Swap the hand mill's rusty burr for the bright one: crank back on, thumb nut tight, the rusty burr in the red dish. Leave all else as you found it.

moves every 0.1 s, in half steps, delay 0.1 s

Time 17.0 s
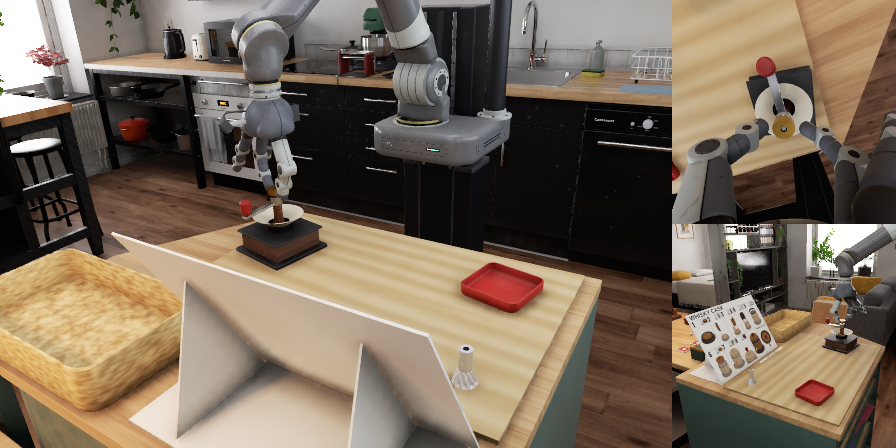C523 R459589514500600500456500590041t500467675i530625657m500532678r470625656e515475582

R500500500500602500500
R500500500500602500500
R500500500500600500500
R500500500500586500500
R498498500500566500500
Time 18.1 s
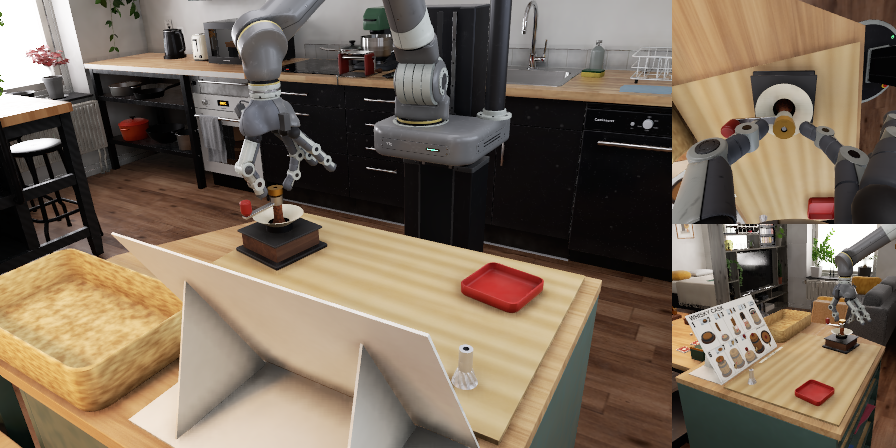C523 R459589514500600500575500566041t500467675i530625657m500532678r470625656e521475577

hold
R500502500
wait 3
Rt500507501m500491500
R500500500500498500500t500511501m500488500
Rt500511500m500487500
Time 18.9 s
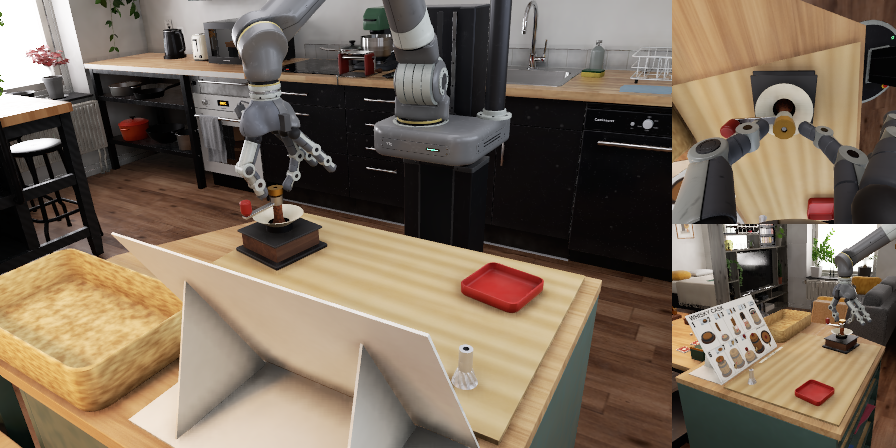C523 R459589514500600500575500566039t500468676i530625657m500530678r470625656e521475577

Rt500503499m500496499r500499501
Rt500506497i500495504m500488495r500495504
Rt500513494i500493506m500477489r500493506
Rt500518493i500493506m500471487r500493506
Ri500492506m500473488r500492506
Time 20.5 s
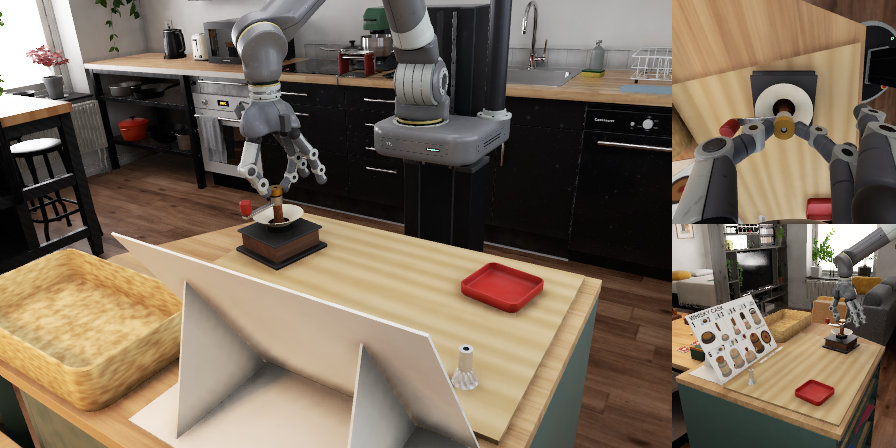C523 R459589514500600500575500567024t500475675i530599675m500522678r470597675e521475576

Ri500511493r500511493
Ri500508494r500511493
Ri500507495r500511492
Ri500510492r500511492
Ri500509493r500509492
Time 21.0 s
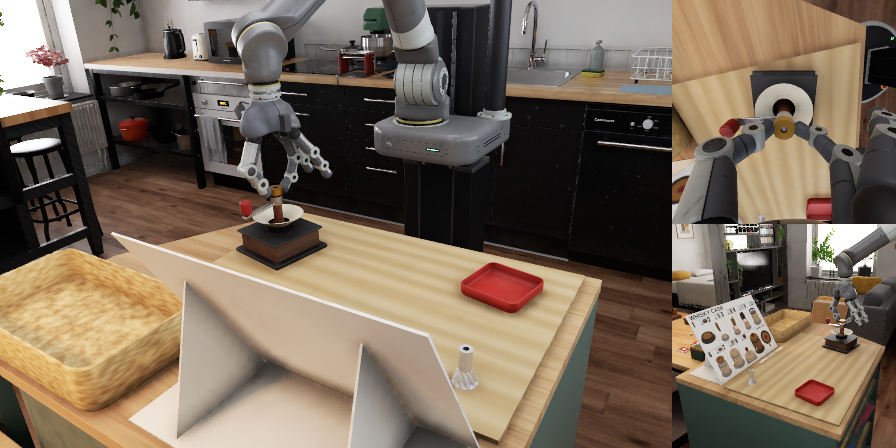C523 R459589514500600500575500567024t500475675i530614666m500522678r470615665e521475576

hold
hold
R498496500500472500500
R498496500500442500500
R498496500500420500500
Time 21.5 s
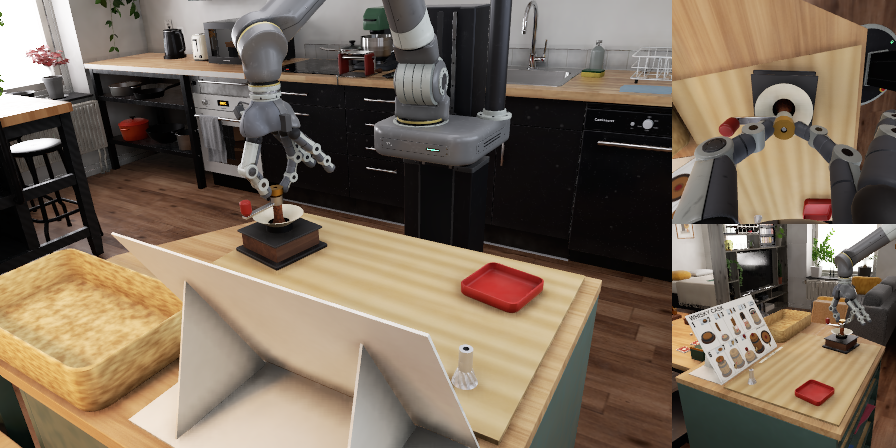C523 R459589514500600500569500573024t500475675i530623659m500522678r470623657e520475577

R498496500500406500500
R500496500498400500500e484496520
R500496500498398500500
R498496500500398500500
R500496500500400500500
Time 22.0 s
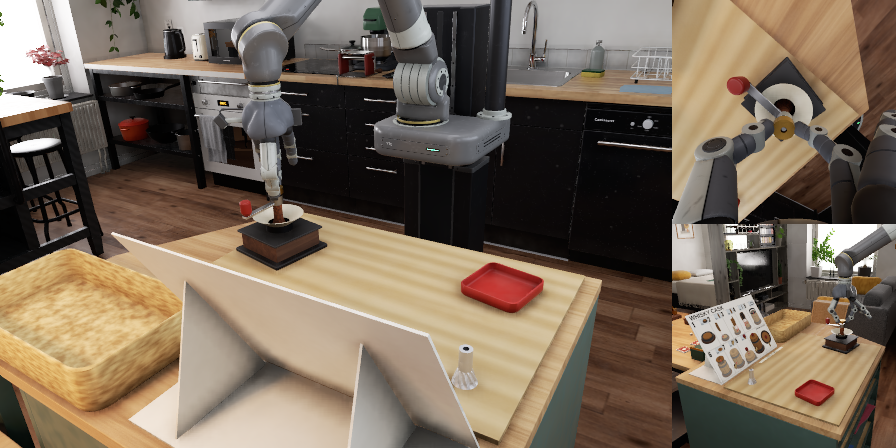C523 R459589514500600500488500599024t500475675i530623659m500522678r470624657e516475580

R500496500498400500500
R498496500498398500500
R500496500500398500500
R500496500500398500500
R498496500500400500500
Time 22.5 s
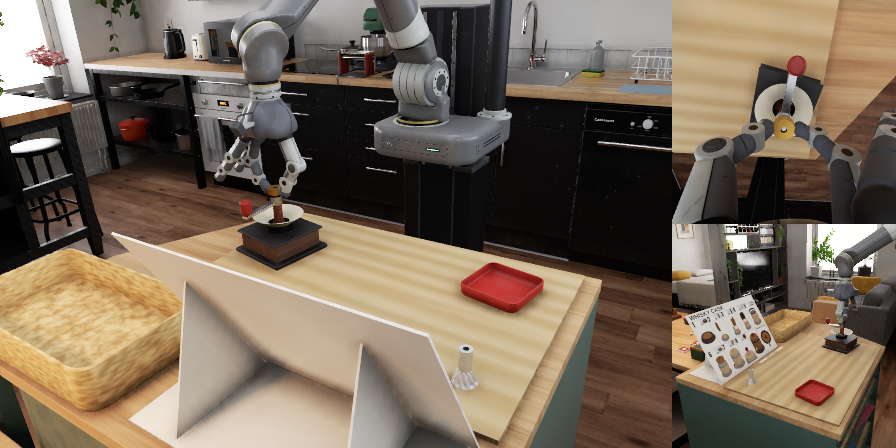C523 R459589514500600500411500546024t500475675i530623659m500522678r470624657e513475583

R500496500500400500500e481502516
R500496500500400500500
R498496500500400500500
R498496500500398500500
R498496500500398500500
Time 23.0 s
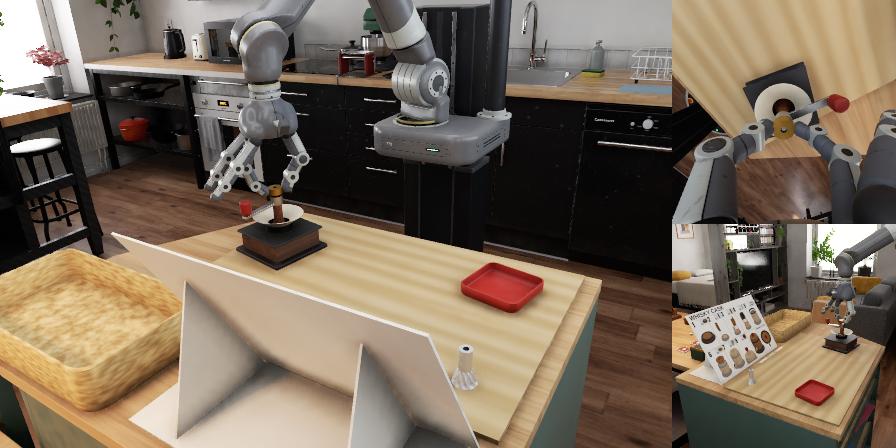C523 R459589514500600500412500452024t500475675i530623659m500522678r470624657e508475587

R498496500500400500500
R498496500500400500500
R498496500500398500500
R498496500502398500500
R498496500502400500500e478506515
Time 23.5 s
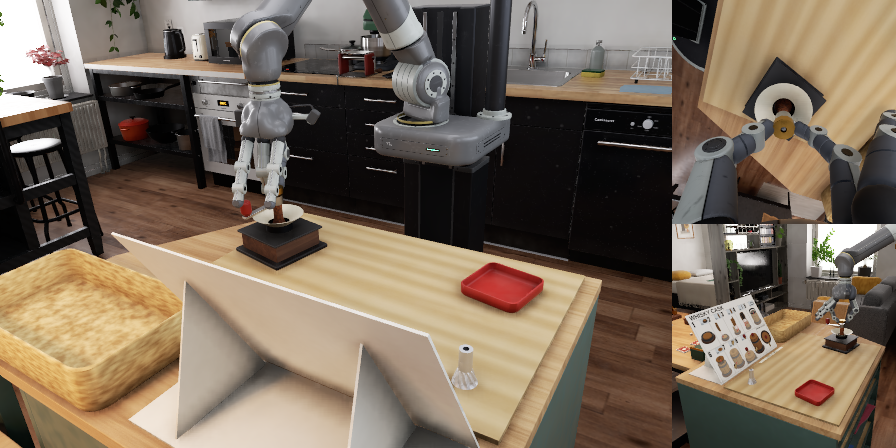C523 R459589514500600499490499400024t500475675i530623659m500522678r470624657e504476590

R498496500500400500500
R498496500500398500500
R498496500500400500500
R498496500500400500500
R498496500500398500500
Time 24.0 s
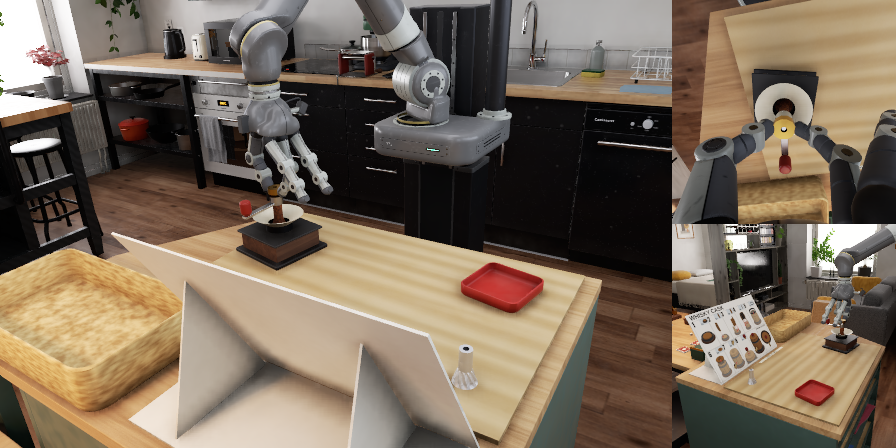C523 R459589514500600500577500436024t500475675i530623659m500522678r470624657e499478594

R498496500500398500500
R498496500500400502500
R498496500500400502500e477510515
R500496500500410500500
R498496500500426500500
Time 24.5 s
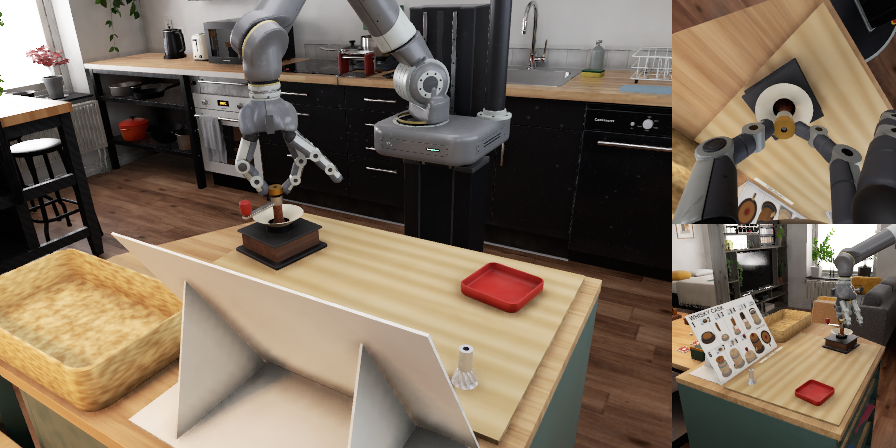C523 R459589514500600500596500528024t500476675i530623659m500522678r470624657e493480597

R500496500500450502500
hold
R498496500500498500500
hold
Rt500517494i500504497m500473489r500501500
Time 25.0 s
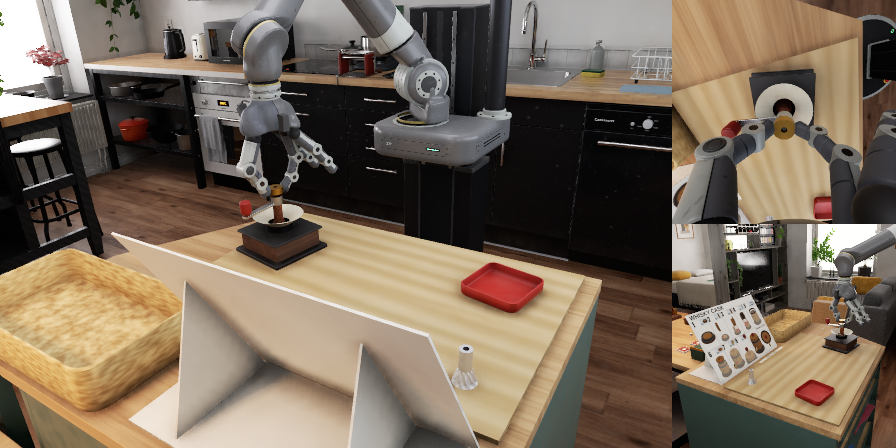C523 R459589514500600500578500562024t500476675i530623659m500522678r470624657e491481599

Rt500508497i500502498m500487495
R500496500500502500500t500499500i500499500m500500501r500499500
R500496500500504500500t500498500i500499501m500501500
R500498500500504500500t500497500m500502500r500499500
R500500502500510500500t500496500m500502499
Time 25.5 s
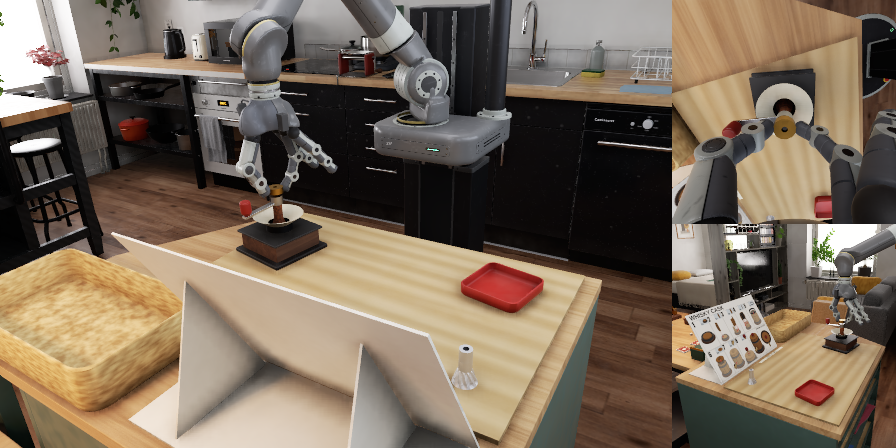C523 R458589514500600500579500561027t500474675i530620661m500525679r470623658e491481599

R500500502500520500500t500493500m500506499
R500500500500538500500i500502498m500506499r500501500
R502500500500558500500m500505500
R502500500500578500500i500502498m500502500
R500500500500594500500i500503497
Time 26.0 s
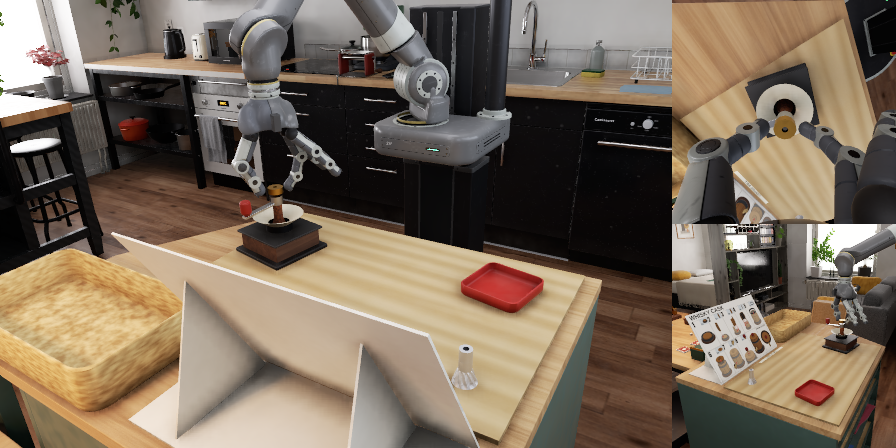C523 R458589514500600500594500535040t500468675i530622659m500531678r470625657e493480598

R500500500500600500500
R500500500500602500500
R500500502500604500500i500504496
R500498502500604500500
R500500500500602500500e513496491
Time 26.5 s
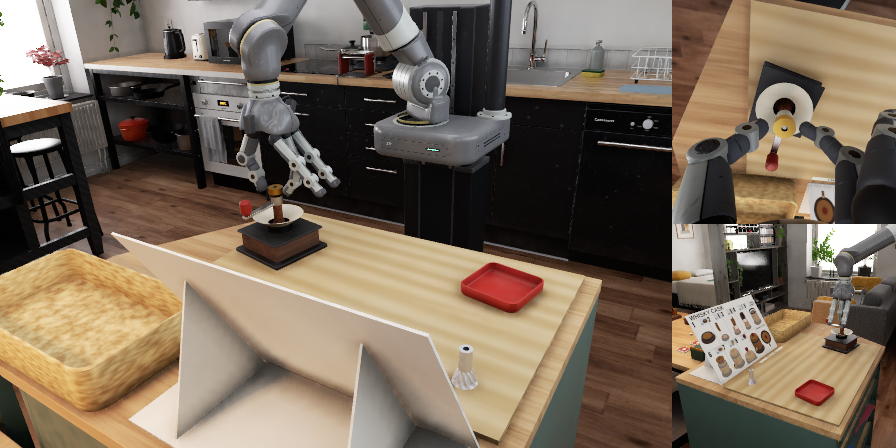C523 R458589514500600500583500444041t500467675i530622660m500531678r470625657e499478594

R500500500500602500500
R500500500500604500500
R502498500500602500500
R502500500500602500500
R498500500500602500500
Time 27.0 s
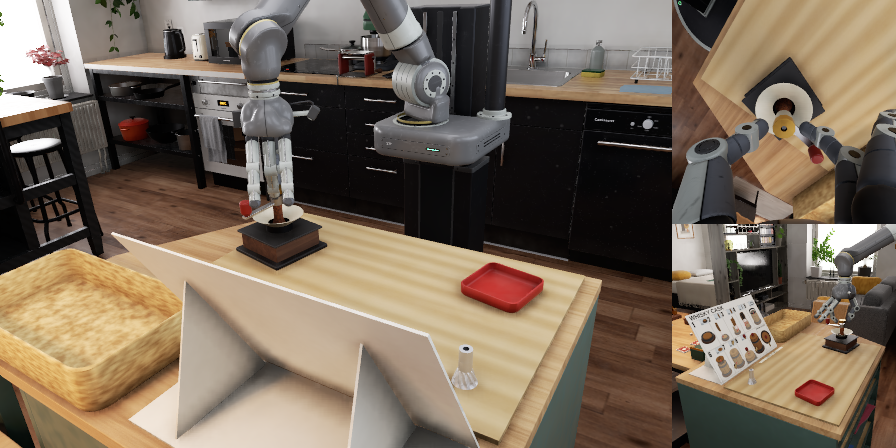C523 R459589514501600500498500400041t500467675i530622660m500531678r470624657e504476590

R498500500500602500500
R500498500498604500500
R502500500498604500500
R502500502500602500500
R500500500500602500500
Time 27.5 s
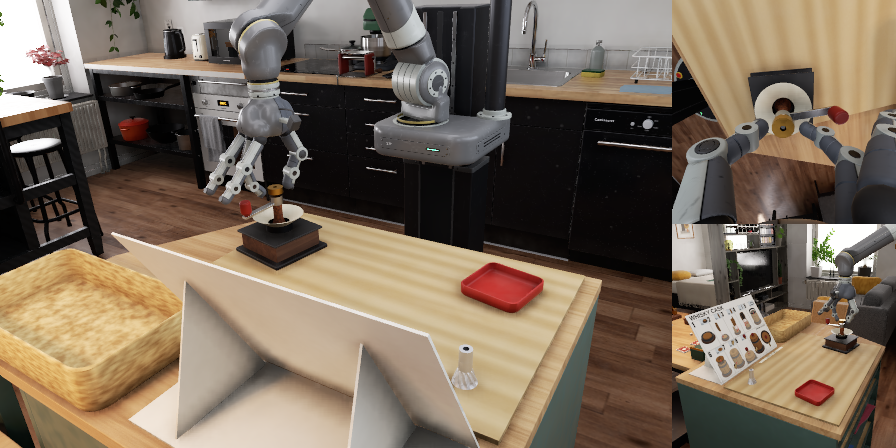C523 R458589514500600499415500447041t500467675i530622660m500531678r470624657e509475587

R500500500500602500500e511498492
R500498500500604500500
R500498500500604500500
R500500500500602500500
R500500500500602500500
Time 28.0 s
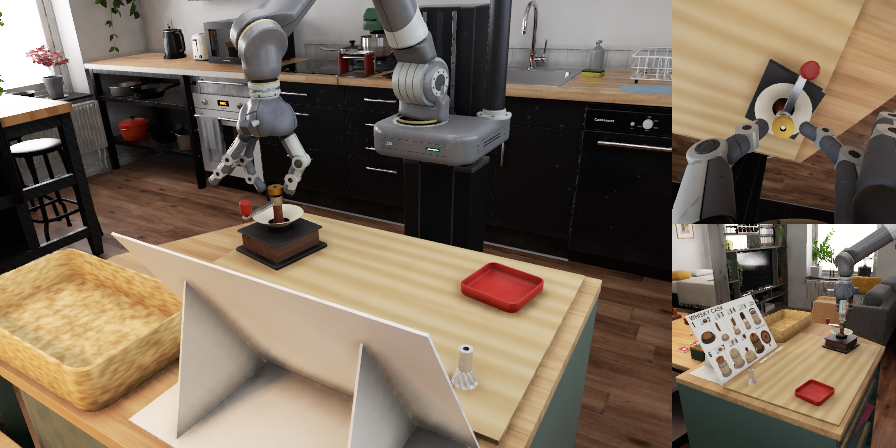C523 R458589514500600500410500543041t500467675i530622660m500532678r470624657e513475584

R500500500500604500500
R500500498500602500500
R500500500500602500500
R500500500500602500500
R500500500500604500500e511502492
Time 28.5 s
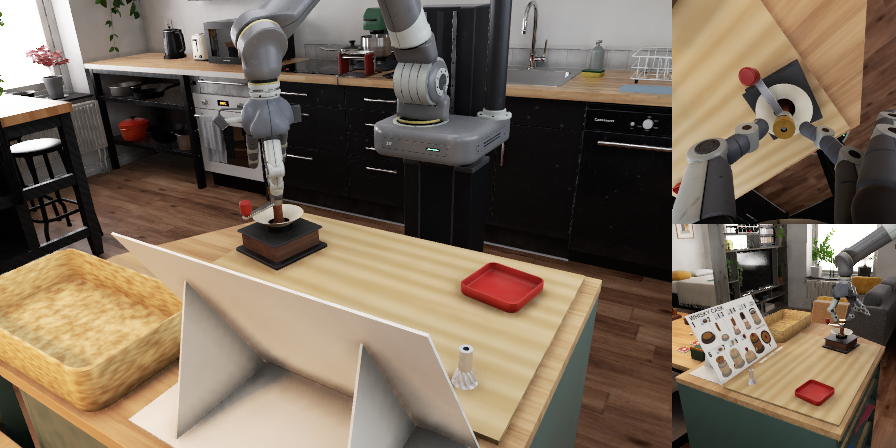C523 R458589514500600500486500599041t500467675i530622660m500531678r470624657e517475580

R500500500500604500500
R500500500502592500500
R502500500502574500500
R500500500500548500500
R500500502500520500500
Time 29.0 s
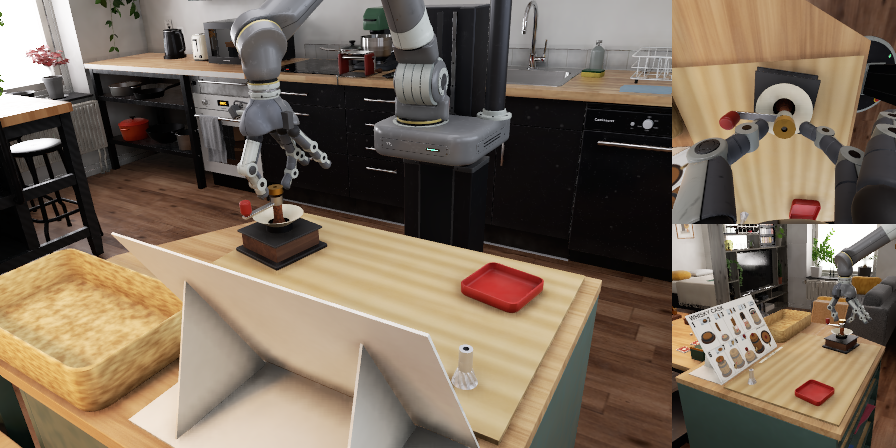C523 R459589514500600501569500572041t500467675i530622660m500531678r470624657e520475577

hold
R500500500
hold
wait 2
R500502500
hold
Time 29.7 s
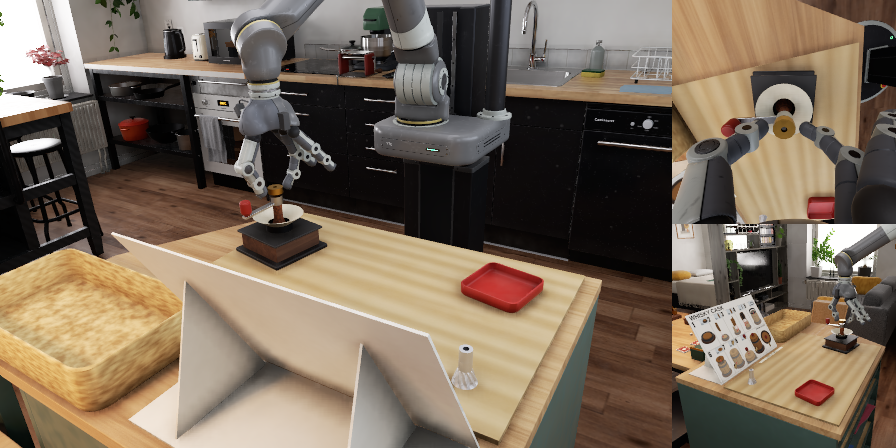C523 R458589514500600501575500566041t500467675i530622660m500531678r470624657e520475577

hold
Ri500503497
Rt500508500m500491500
R500500500500498500500t500511500m500489500
Rt500511500m500488500
Rt500501500m500498499
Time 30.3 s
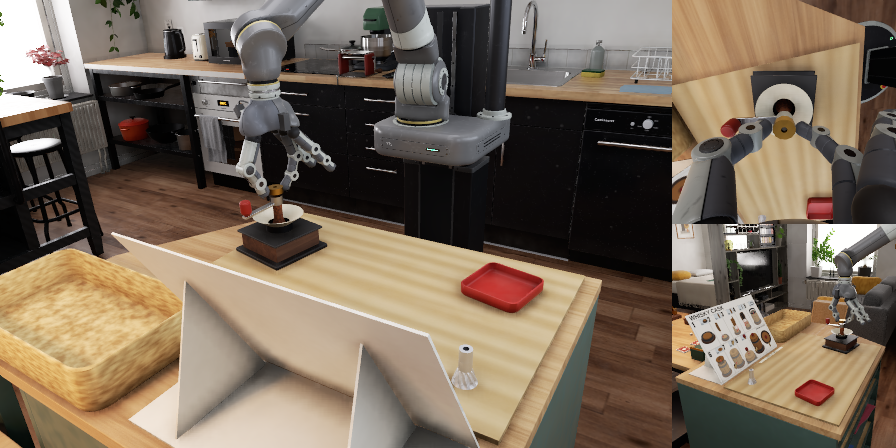C523 R458589514500600501575500567028t500473675i530621660m500525678r470624657e520475577

Rt500504498i500501499m500490496r500496503
Rt500511495i500498502m500479491r500493506
Rt500516493i500494505m500472488r500493506
Ri500492506m500474489r500492506
R500498500t500517494i500492506m500472489r500492506
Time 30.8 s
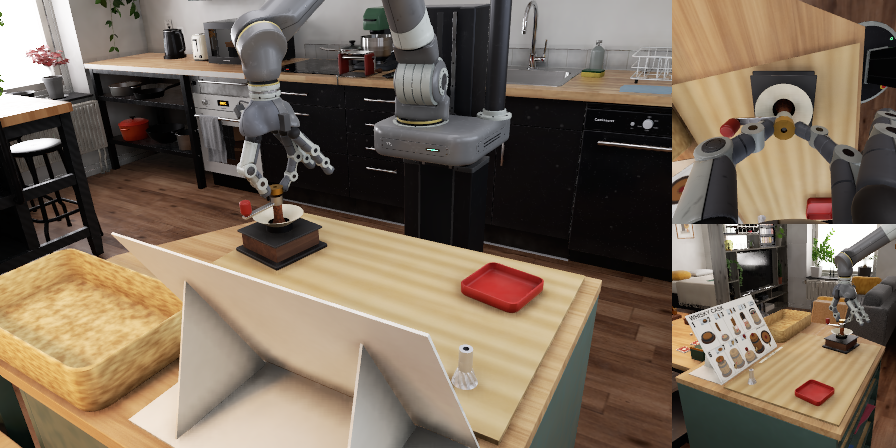C523 R459589514500600501575499567024t500475675i530618663m500523677r470619662e520475577

Ri500494505r500492506
Ri500494504r500492505
Ri500496502r500492505
Ri500498501r500492505
R500496500r500492505
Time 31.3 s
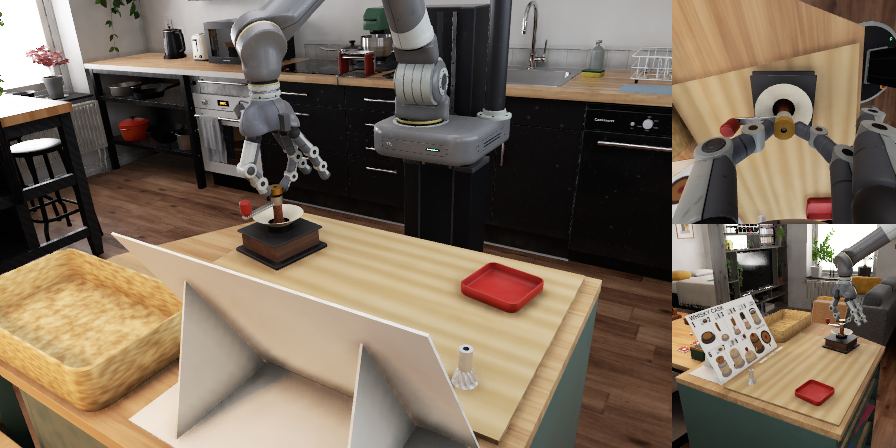C523 R459589514500600501575499567024t500475675i530606672m500522677r470607670e520475577

hold
hold
Ri500505497r500507496
Rr500511493
Rr500511493
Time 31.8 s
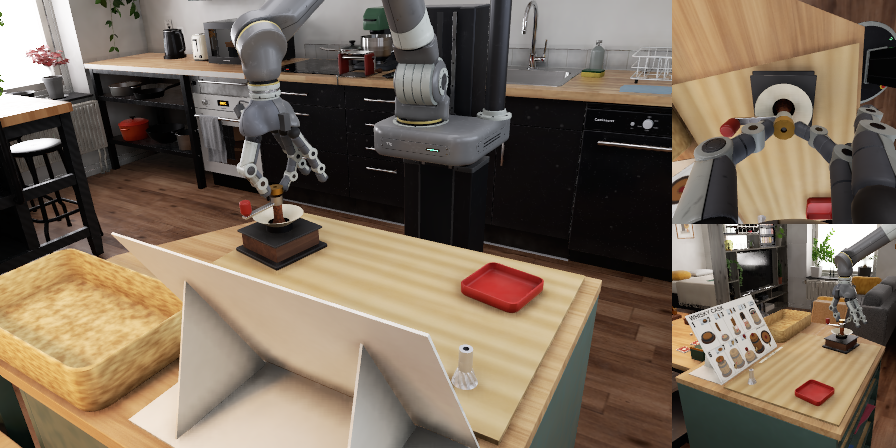C523 R459589514500600501575499567024t500475675i530603673m500522678r470601674e520475577

Ri500504497r500511493
Ri500504497r500511492
Ri500504497r500510492
Rr500504497
Rr500504497
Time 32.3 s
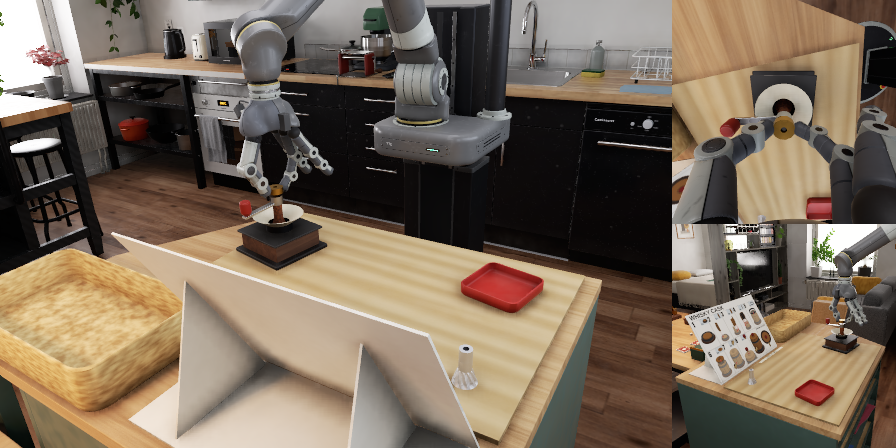C523 R459589514500600501575499567024t500475675i530607671m500522678r470617664e520475577

hold
hold
R500498500500472500500
R500498500500442500500
R500498500498422500500
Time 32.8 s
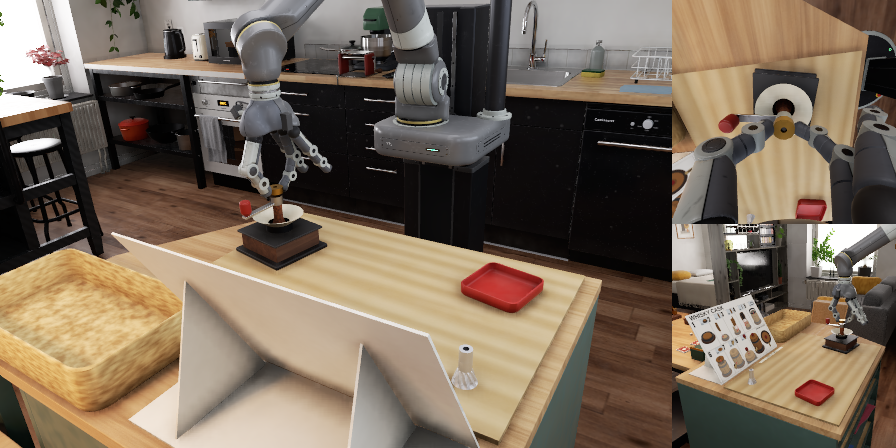C523 R459589514500600501564499577024t500475675i530607671m500522678r470620662e520475577

R500498500498406500500
R500496500500400500500
R500496500500400500500
R500498500498398500500
R500498500498398500500e483498518
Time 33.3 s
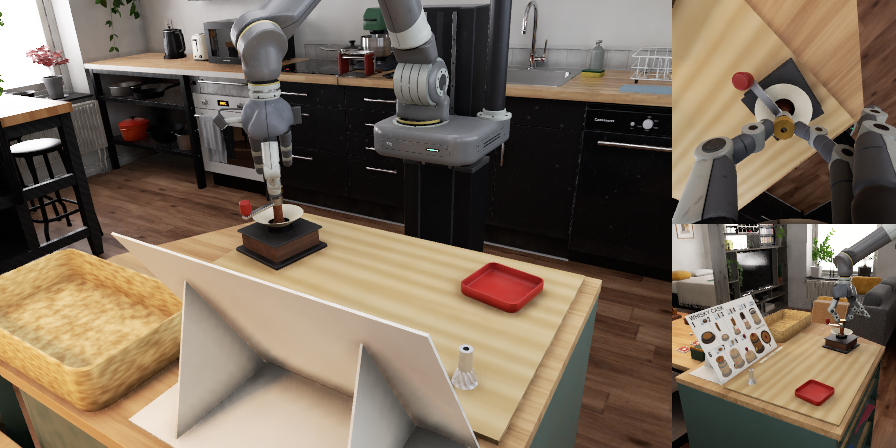C523 R458589514500600500479500598024t500475675i530607671m500522678r470620662e517475580

R500496500500400500500
R500498500500400500500
R500498500500398500500
R500496502500400500500
R500498502500400500500
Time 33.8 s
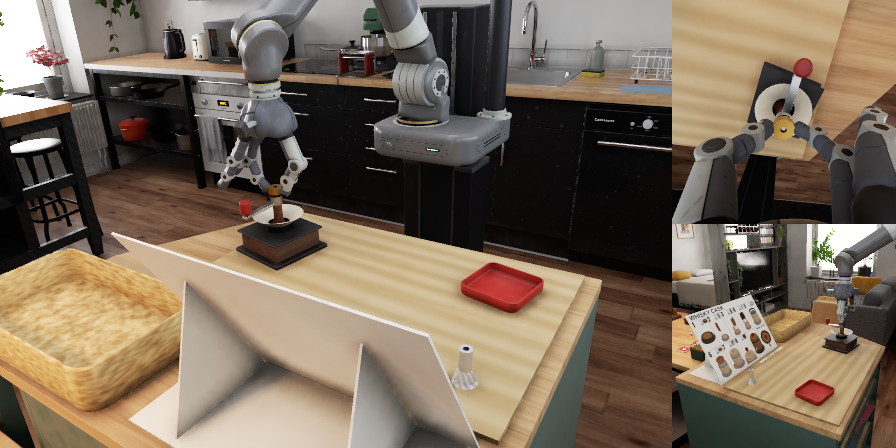C523 R458589514499600500407500537024t500475675i530607671m500522678r470620662e513475584

R500498502500400500500
R500498502500398498500
R500498502500398498500e479502517
R500498502500400500500
R498498502500400500500
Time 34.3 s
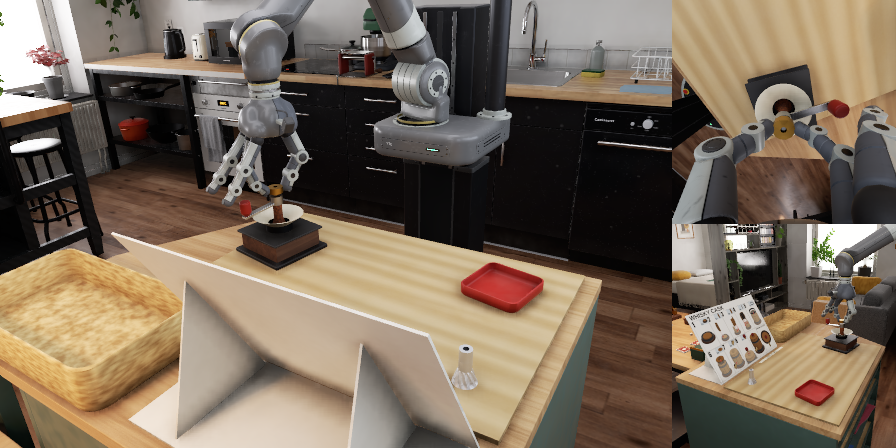C523 R459589514500600499417500444024t500475675i530607671m500522678r470620662e509475587

R498498502500400500500
R498498502500398500500
R498498502500400500500
R498498500502400500500
R498498500502400500500
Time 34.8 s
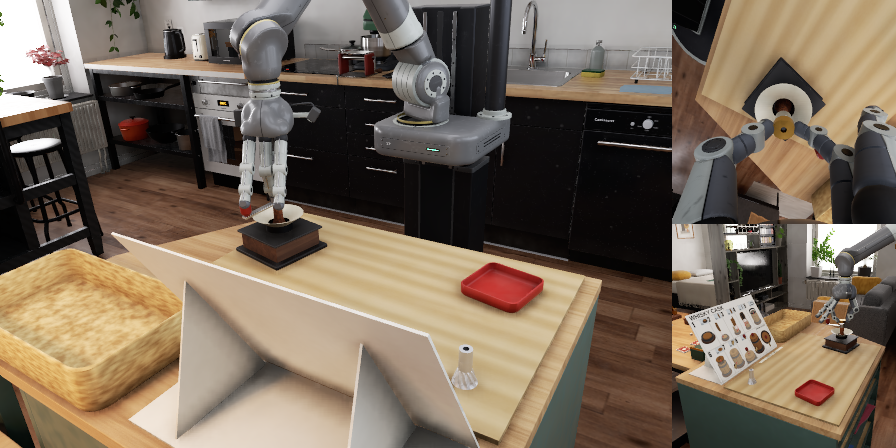C523 R459589514501600499499499400024t500475675i530607671m500522678r470620662e504476590

R498498500500400500500e479506517
R498498500500398500500
R498498500500398500500
R498498500500400500500
R498498500500400502500
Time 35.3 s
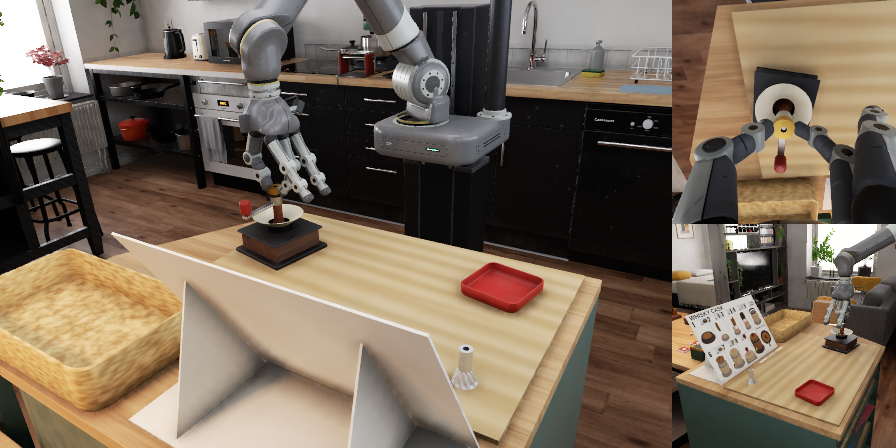C523 R459589514501600500582499443024t500475675i530608671m500522678r470620662e499478594

R498498500500400502500
R498498500500400500500
R498498500500398500500
R498498500500408500500e478512515
R500498498500426500500
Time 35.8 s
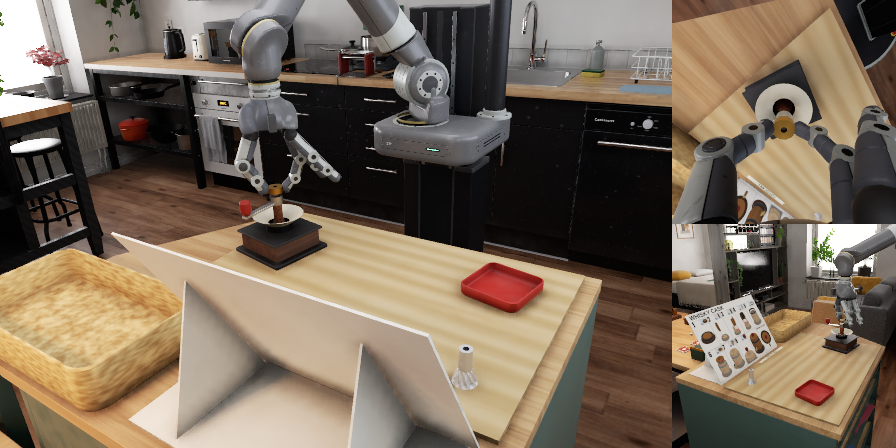C523 R459589514500600500594500535024t500475675i530608671m500522678r470620662e494480597

R500498498500452500500
R500498500500480502500
hold
hold
Rt500512496i500503498m500480493r500503498
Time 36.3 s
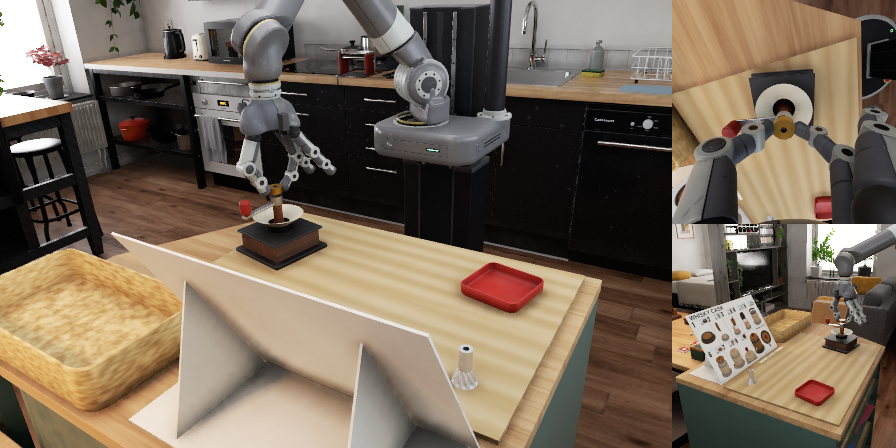C523 R459589514499600501579500561024t500475675i530608671m500522678r470620662e492481599

R500498500500502500500t500503499i500501499m500494498r500501499
R500498500500504500500t500499500i500501500m500501500r500499500
R500498500500506500500t500498500m500502500r500499501
R500498500500514500500t500497500i500501499m500503500r500499501
R500500500500526500500t500495500i500502499m500504500r500501500
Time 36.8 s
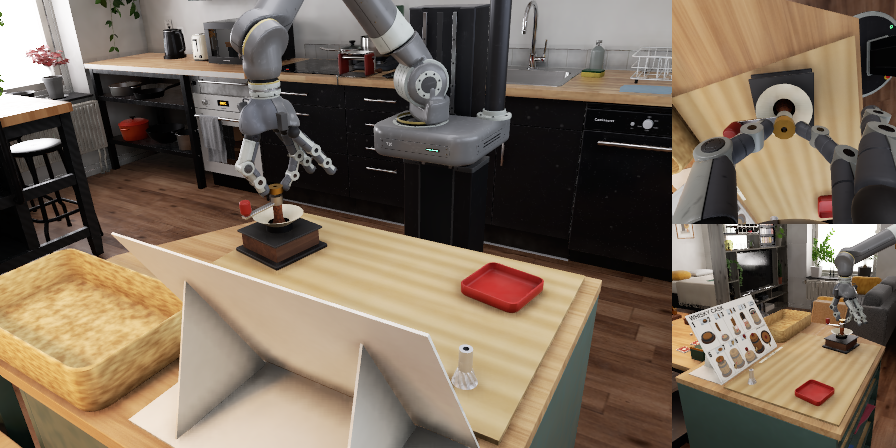C523 R458588514500600501581500559028t500474675i530607671m500525678r470620661e492481599

R500500500500546500500t500493500i500509494m500506500r500502498
R500500500500566500500t500495500i500513491r500503497
R502500500500584500500i500512490r500504496
R500500500500596500500i500507494
R500500500498602500500i500505496
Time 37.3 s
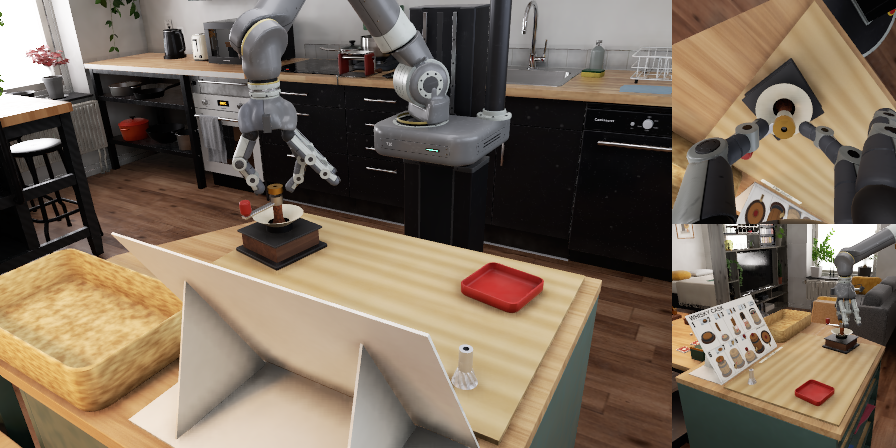C523 R459588514500600501600500502041t500467675i530618663m500531678r470619662e495480596

R500500500500604500500i500507494
R500498500500604500500i500508493e514494489
R500500500500602500500i500504496
R498500502500602500500
R502498500500602500500
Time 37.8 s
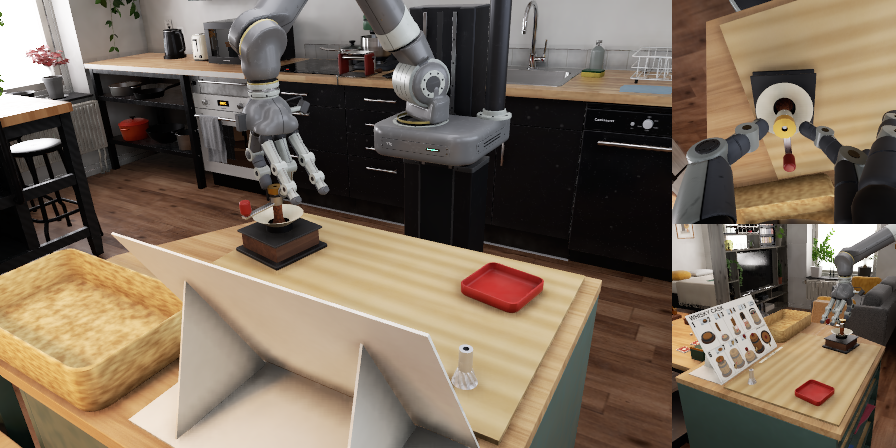C523 R458588514501600500556500417041t500467675i530624658m500531678r470619662e500478593

R502498500500602500500i500501499
R500500500500604500500
R500500502500602500500
R500500500500602500500
R500500500500602500500
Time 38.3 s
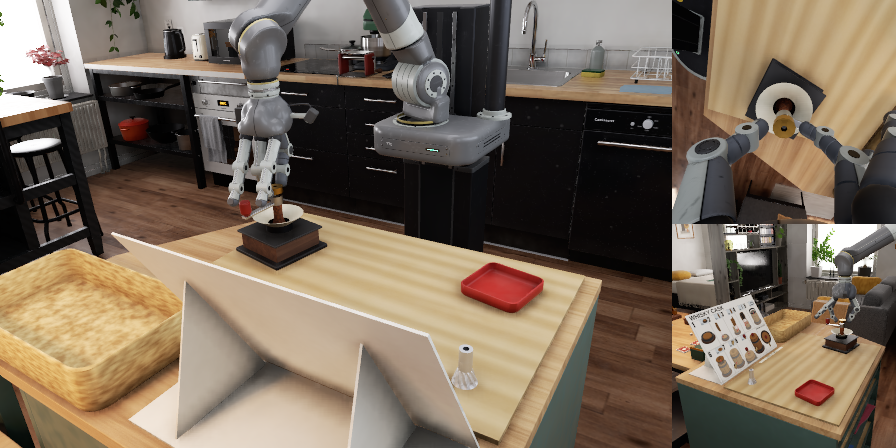C523 R459588514501600500461500408041t500467675i530625657m500531678r470619662e505476589

R500500500500604500500
R500500500500602500500
R500500500500602500500e511496494
R500500500500602502500
R500500500500604500500
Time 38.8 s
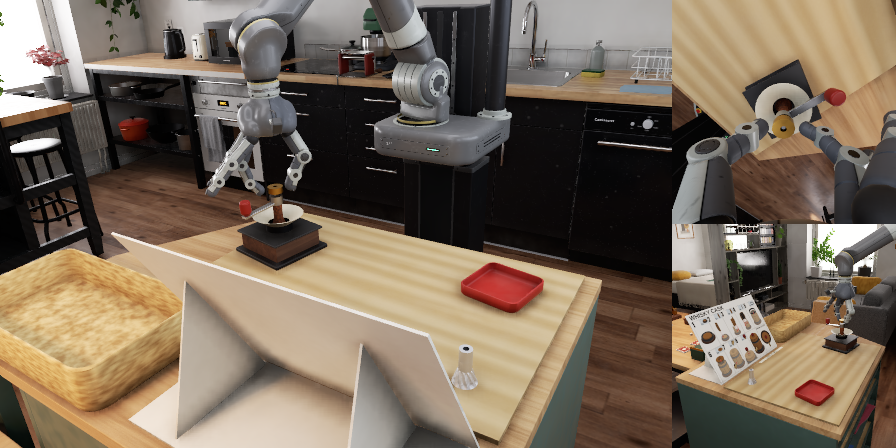C523 R458588514500600500402500483041t500467675i530625657m500531678r470619662e509475586

R502500500500604500500
R500498500500602500500
R500500500500602502500
R500500500500602502500
R500500500500602500500
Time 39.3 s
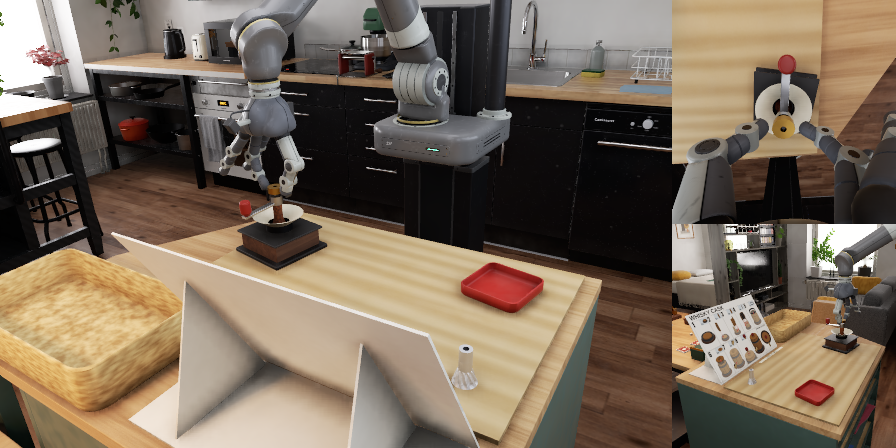C523 R459588514500600500432500573041t500467675i530625657m500531678r470619662e514475583

R500500500500604500500
R500500500500604500500e511500494
R500500500500602500500
R498500502500602500500
R502500500500600500500
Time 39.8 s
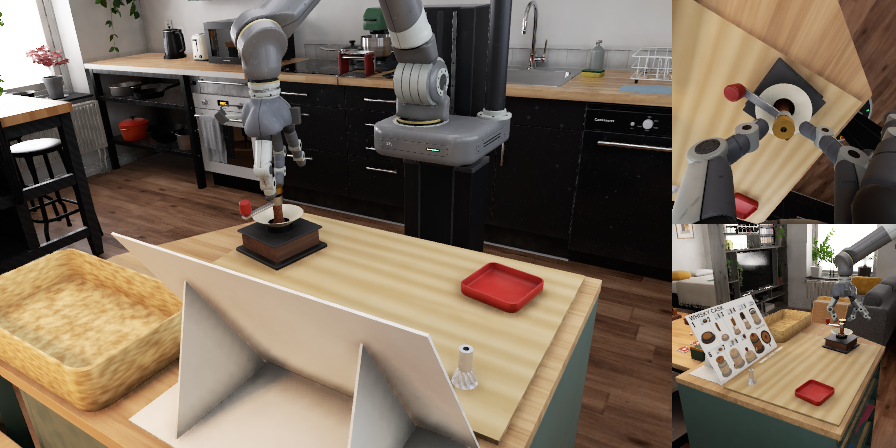C523 R458588514500600500524500597041t500467675i530625657m500531678r470619662e517475580

R502500500500586500500
R500500500500566500500
R498500500500536500500
R500500500500512502500
hold
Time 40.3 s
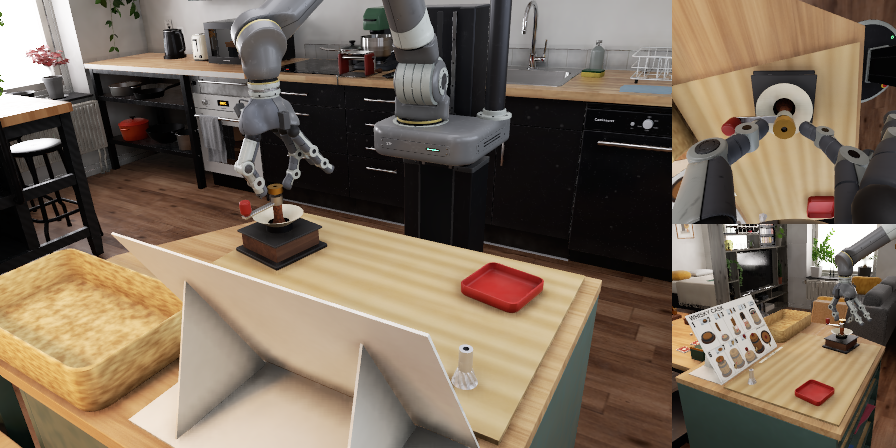C523 R458588514500600500575500566041t500467675i530625657m500531678r470619662e520475577

R500498500
Rt500503501m500495500r500505495
R498500500500498500500t500511501m500488500
R500500500500496500500m500488500
Rt500505500m500498500
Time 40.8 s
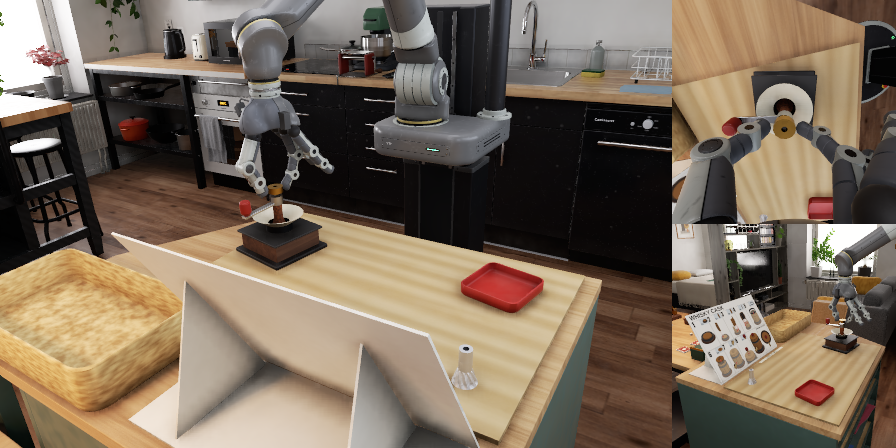C523 R458588514499600500575500566030t500472676i530625657m500525679r470619662e521475577

R500500500t500503498i500498502m500492497r500504496
Rt500509495i500493506m500482492r500501499
Rt500508496m500483493r500496503
Rt500508497i500492506m500486495r500494505
Rt500508498i500492506r500494504
